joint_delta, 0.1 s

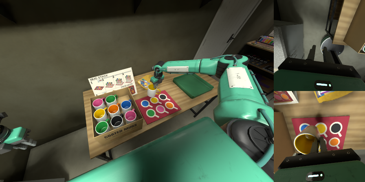R joints 88 57 -109 90 -92 68 24, 606 -406 207, 1 -1 -100, 17 -99 1, 7. L joints -48 99 35 129 87 -77 45, 408 404 311, 0 0 -100, 1 -100 0, 26. Torso joints 811. Base. Head -22 48. Camera 129 -29 800, 62 -25 -75, -37 -93 0

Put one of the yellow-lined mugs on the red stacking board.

R466506497472493469562493 B500500500
